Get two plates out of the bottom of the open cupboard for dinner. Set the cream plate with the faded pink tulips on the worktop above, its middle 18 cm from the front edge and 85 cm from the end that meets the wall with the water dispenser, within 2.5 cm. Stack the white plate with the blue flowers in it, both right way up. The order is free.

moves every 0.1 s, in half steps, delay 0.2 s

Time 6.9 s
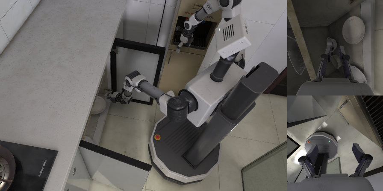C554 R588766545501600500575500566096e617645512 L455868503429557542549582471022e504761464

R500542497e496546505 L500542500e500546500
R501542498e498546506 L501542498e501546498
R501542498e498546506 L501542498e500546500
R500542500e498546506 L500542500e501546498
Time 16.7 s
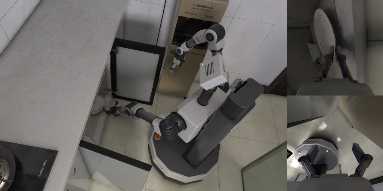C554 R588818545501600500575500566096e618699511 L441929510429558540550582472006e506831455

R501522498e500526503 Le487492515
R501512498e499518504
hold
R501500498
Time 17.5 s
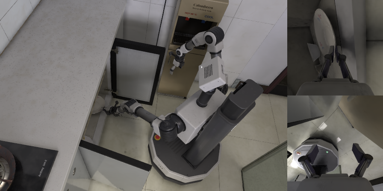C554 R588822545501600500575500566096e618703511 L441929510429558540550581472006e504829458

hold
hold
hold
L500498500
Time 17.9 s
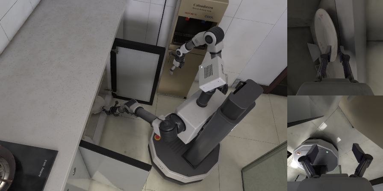C554 R589822545501600500575500566096e618703511 L441929510429558540550582472022e504829458

L499498502
L497500503
L495502503
L490500505
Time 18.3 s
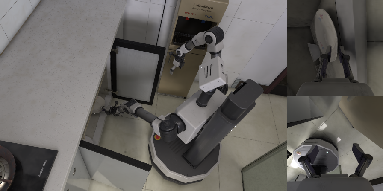C554 R588822545501600500575500566096e618703511 L441929510429557540550582472022e504830458

L490500505
L492502506500500500478
hold
L499498502
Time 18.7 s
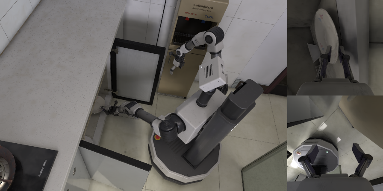C554 R588822545501600500575500566096e618703511 L438930512429558540550582472017e505834456

L497496500
L497494500
L500492500
hold
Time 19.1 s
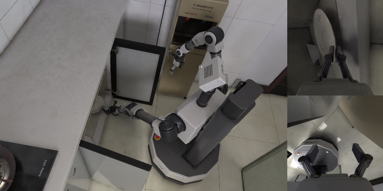C554 R588822545501600500575500566096e618703511 L438930512429558540551581472006e506835455

hold
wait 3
L501492498
hold
hold
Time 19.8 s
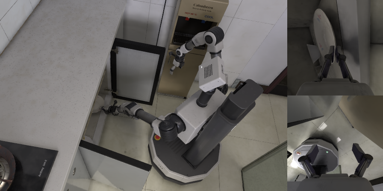C554 R588822545501600500575500566096e618703511 L438930512429558540551581472006e505833456

hold
hold
R500494500 L501492498
R500486500e499490504 L501482498e501492498
R501474498e498476506 L500468500e503480497
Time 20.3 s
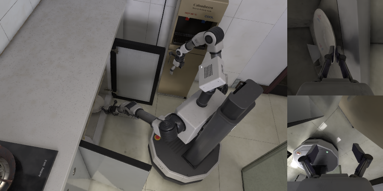C554 R588822545501600500575500566096e618703511 L438930512429558540551581472006e505832456

R501462498e498464506 L500454500e503466497
R501450498e500458503 L501446498e499454502
R500442500e504454498 L501438498e495442506
R501448498e502456501 L501446498e497450503
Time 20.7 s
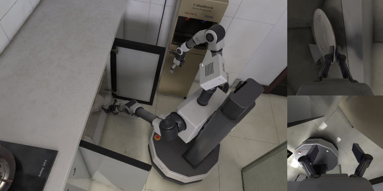C554 R588816545501600500575500566096e618695511 L438923512429558540551581472006e504824457

R501454498e497460503 L500452500502500504500e501462498
R501460498e496464505 L501458498e504470495
R500458500e498462506 L500454500e503464497
R501460498e496464507 L500458500e503466497
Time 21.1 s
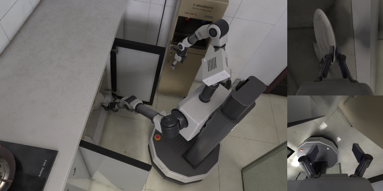C554 R588805545501600500575500566096e619686510 L438913512429558540550582472006e504814457

R501462498e496464507 L500458500e503468497
R501460498e496462505 L501456498e501464498
R501460498e495464506 L501456498e503466497
R501458498e498462506 L501456498e503466497
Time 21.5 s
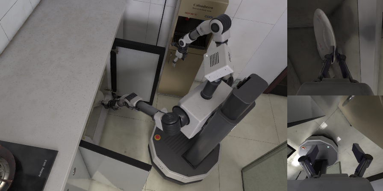C554 R588797545501600500575500566096e619678510 L438904512429557540550582472006e504805457

R501460498e496462507 L501458498e503468497
R501458498e498462506 L500456500e503464497
R501458498e496462505 L500456500e503464497
R500458500e496462505 L501456498e503464497
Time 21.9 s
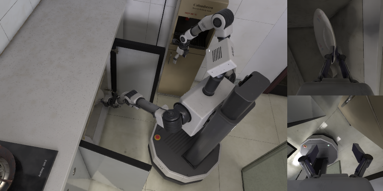C554 R588789545501600500575500566096e619669510 L438896512429557540550582472006e504797457

R501460498e496464507 L501458498e503466497
R501466498e494466510 L501464498e505476494
R501476498e491474513 L500474500e510490488
Re491488511 L501486498e509504489
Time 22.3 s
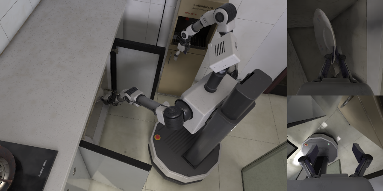C554 R588781545501600500575500566096e619661510 L438888512429557540550582472006e504790457

hold
hold
hold
hold
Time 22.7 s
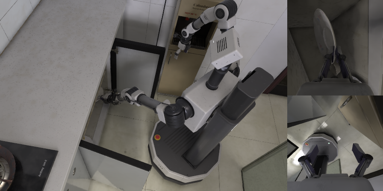C554 R588779545501600500575500566096e618659511 L438886512429557540550582472006e505789456

L510492488502494501500
L521492476502488501500
L533490462502480501500
L542488449502472501500
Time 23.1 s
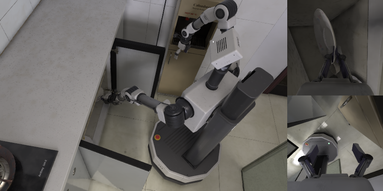C554 R588779545501600500575500566096e618659511 L440886510427557537551582474006e505786458

L549484437500466503500
L556482429499462502500
L557482425500462500500
L557480425502460501500
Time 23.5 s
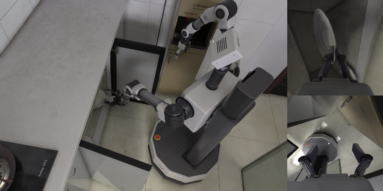C554 R588779545501600500575500566096e618659511 L450883498420557520556582487006e507778465

L557476425500460503500
L557472425499460502500
L557468425499462502500
L554464425500462500500
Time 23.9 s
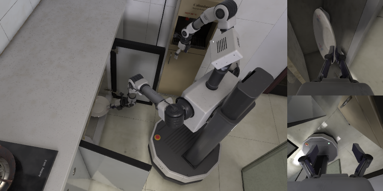C554 R588779545501600500575500566096e618659511 L462879482418558496558582503005e511770471

L554458425500460500500
L551450425499460502500
L547444427499462502500
L543436429499462502500
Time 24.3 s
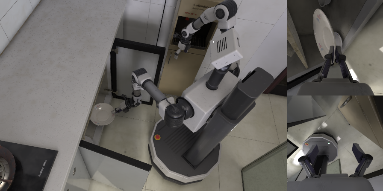C554 R588779545501600500575500566096e618659511 L473871467423559474555581519005e515760476

L540426429499460502500
L536420434499460502500
L530410438499462502500
L526402443497462503500
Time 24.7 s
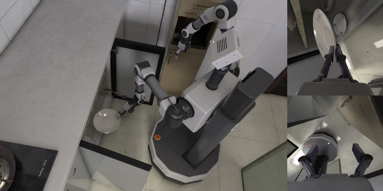C554 R588779545501600500575500566096e618659511 L481857453434559454548581534005e518746479

L520394449497462503500
L515392455497466503500
L510390461497468503500
L509390465496470502500
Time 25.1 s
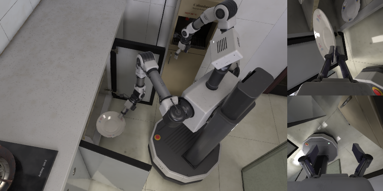C554 R588779545501600500575500566096e618659511 L485836443448559438537581546005e520725479

L508388470496470502500
L508386472495472503500
L507384477495474503500
L509382481495476503500
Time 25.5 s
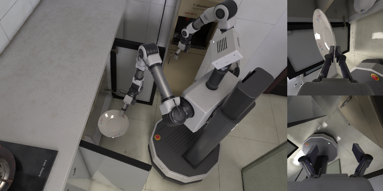C554 R588779545501600500575500566096e618659511 L487813437462558428526581552005e521704473

L509384484496478502500
L510384488494478500500
L509386492493480502500
L508384497493482502500
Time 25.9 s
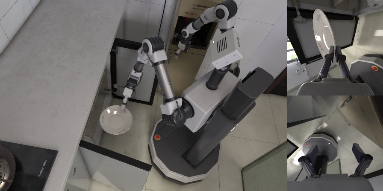C554 R588779545501600500575500566096e618659511 L489789434474556422517583554005e526685462

L507384501493486502500
L506382505493490502500
L499384510493492502500
L491388516493496502500
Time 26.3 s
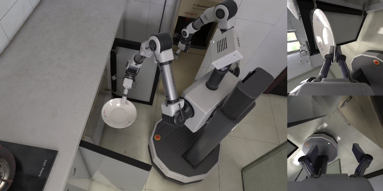C554 R588779545501600500575500566096e618659511 L490765434482554418510584553005e533670451

L479392524492502501500
L468396531493506502500
L454406537493512502500
L439416543493516502500
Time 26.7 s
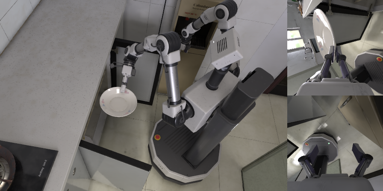C554 R588779545501600500575500566096e618659511 L486743439482551416510586550005e538663443

L424432548495520503500
L411448550497524503500
L403466551499528502500
L400482551502528501500
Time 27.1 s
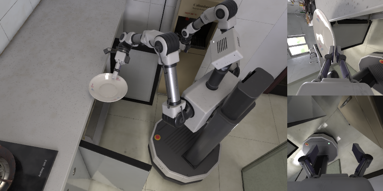C554 R588779545501600500575500566096e618659511 L471728449471549418516587546005e533664442

L397494551503528500500
L396504550504530498500
L396512550504530498500
L400516548506530500500
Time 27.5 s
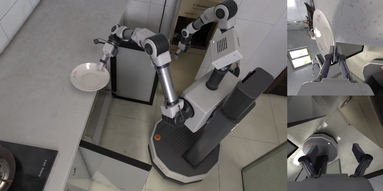C554 R588779545501600500575500566096e618659511 L450727460456552426527586544005e522669444

L410518543506528500500
L420518537504524498500
L441516528503518500500
L459512520502512501500
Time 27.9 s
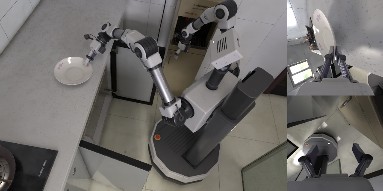C554 R588779545501600500575500566096e618659511 L431730469445556438537583542005e511677446

L480504511500508503500
hold
hold
L503498500499500502500
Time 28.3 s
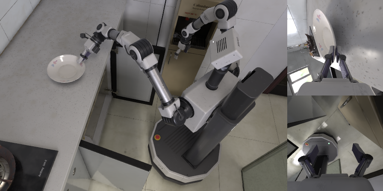C554 R588779545501600500575500566096e618659511 L425732471442557442540582541005e508680446

hold
L501498498497500500500
hold
L503500500
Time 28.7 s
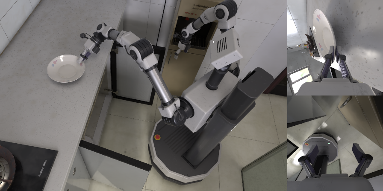C554 R588779545501600500575500566096e618659511 L425732471442557442540582541005e508680446

L503504500
L503508500
L501508498
L501508498
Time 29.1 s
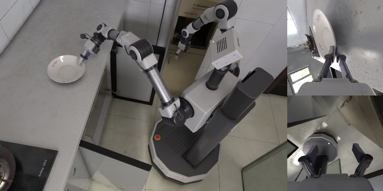C554 R588779545501600500575500566096e618659511 L425734472442557442540582540005e508681447

L504508498
L504508498
L503508500
L501508498
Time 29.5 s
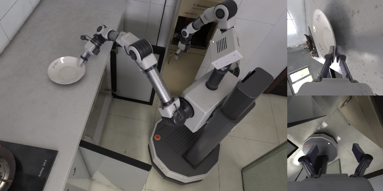C554 R588779545501600500575500566096e618659511 L425736471442557442540582540005e508681447

L501508498
L501508498
L503508500
L503508500
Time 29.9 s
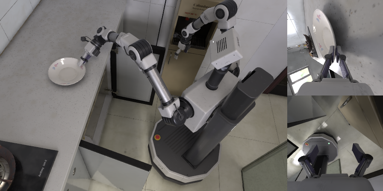C554 R588779545501600500575500566096e618659511 L425739471442557442540582540005e507682448

L501496498
L501494498
hold
hold
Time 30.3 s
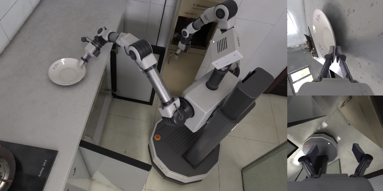C554 R588779545501600500575500566096e618659511 L425739472442557442540582540005e507682448

hold
hold
L501496498500500500510
L501494498500500500509
L503494500
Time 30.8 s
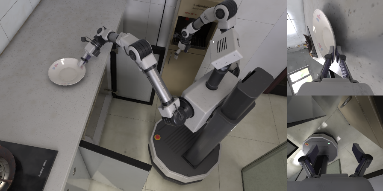C554 R588779545501600500575500566096e618659511 L425739471442557442541582541009e507682447

L506494502499500502500
L513488509
L524480518
L536470526501498498500
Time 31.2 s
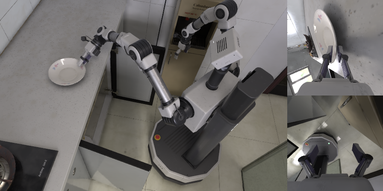C554 R588779545501600500575500566096e618659511 L426737472442557442540582540015e508682448

L547466528501494498500
L568470516503490497500
L585478500505488497500
L596494475505490497500
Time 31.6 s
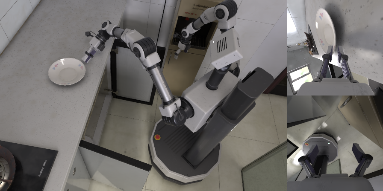C554 R588779545501600500575500566096e618659511 L436732478445558440540581542015e515679451

L599512456504490495507
L595528442504490495500
L589540437504490495500
L575556435503492497500
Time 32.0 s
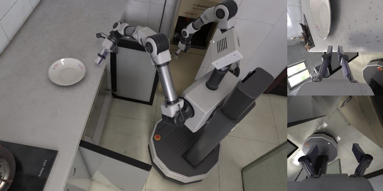C554 R588779545501600500575500566096e618659511 L455733470449561439538579547022e529669448

L559570438501494496500
L538588443
L519598450501500498500
L505606457500502500500
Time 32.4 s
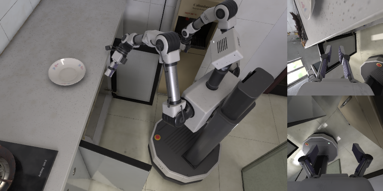C554 R589779545501600500575500566096e618659511 L468747458452562438537578549022e537666447

L498606466497504500500
L494606471497506500500
L491608474499506502500
L491608477499508502500
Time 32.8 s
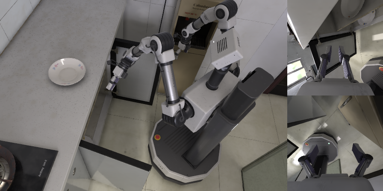C554 R588779545501600500575500566096e618659511 L468770451450560438538580547022e528673453

L490608478499508502500
L491610479499510502500
L490608481500510503500
L491608479500512503500
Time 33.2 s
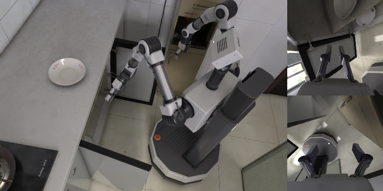C554 R588779545501600500575500566096e618659511 L465793446446559440540581543022e516688460

L490608481499512502500
L492608482497512503500
L492610482497514503500
L489608482500516503500
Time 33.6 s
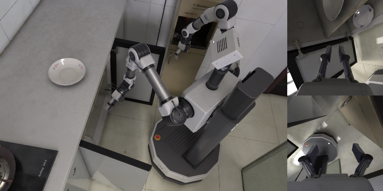C554 R588779545501600500575500566096e618659511 L463817442441557443541582539022e505708465

L487606481500516503500
L487606481500516503500
L486606483500516503500
L484608481500518503500
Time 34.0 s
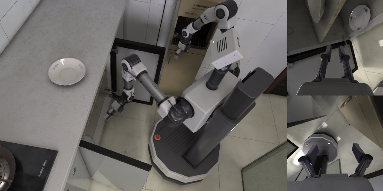C554 R588779545501600500575500566096e618659511 L461840438434555449544583533022e497731466

L482606481499520502500
L479606482499520502500
L475604483500520503500
L472606484500522503500
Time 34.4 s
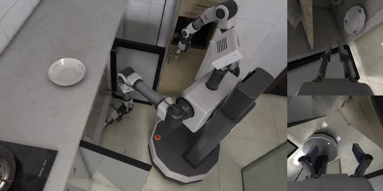C554 R588779545501600500575500566096e618659511 L457863434428554457547584527022e493755462

L468604485500522503500
L466602487500522503500
L465600486502524501500
L466590487502522501500
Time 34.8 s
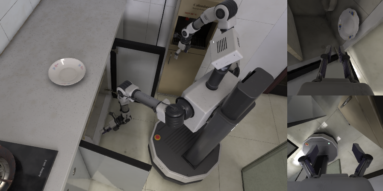C554 R588779545501600500575500566096e618659511 L451886430421552467548585519022e493779452

L469578489502520501500
L476558495502516501500
L483538498500512500500
L490516499
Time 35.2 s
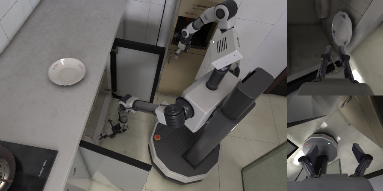C554 R588779545501600500575500566096e618659511 L445903428417552477550586513022e497796441

hold
hold
L499496502
hold
hold
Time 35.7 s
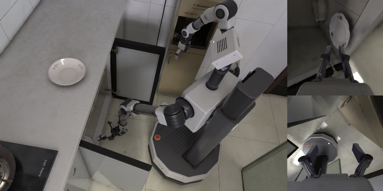C554 R588779545501600500575500566096e618659511 L444905428417552480550586512022e498799439

hold
L500500500
hold
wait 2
R501504498 L500502500
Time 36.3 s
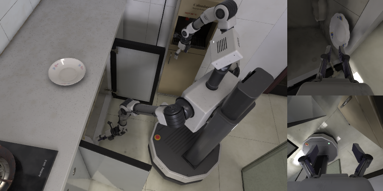C554 R588779545501600500575500566096e618659511 L444905428417552480550586512022e498799439

R501516498e497520503 L500514500e501518498
R501532498e499536502 L500532500e500536500
R503546500e499548504 L502546501e501550498
R502552501e493550508 L500550500e507556495
R501550498e493550508 L500548500e507554495
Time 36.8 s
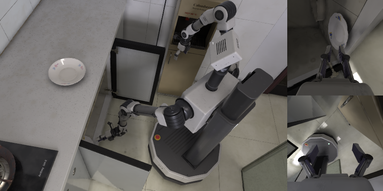C554 R588784545501600500575500566096e618665511 L443911428417552480550586512022e499806439

R501542498e496546502 L500542500e503546497
R501534498e501542498 L502534501e497538503
R500522500e505534494 L501522498e492524506
hold
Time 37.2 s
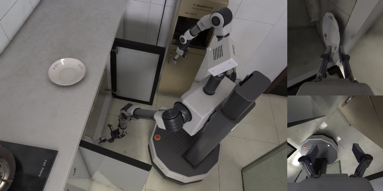C554 R588794545501600500575499566096e617675512 L444921428417552480550586512022e499815438

hold
L500496500
R503502500
hold
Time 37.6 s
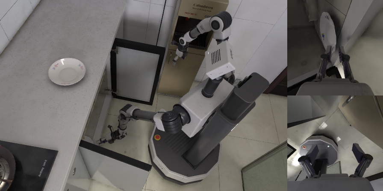C554 R588796545501600500575500566096e618677511 L443923428417552480550586512022e498816439

L498500499
L487504494502504501500
L472510486502508501500
L459516483500508500500
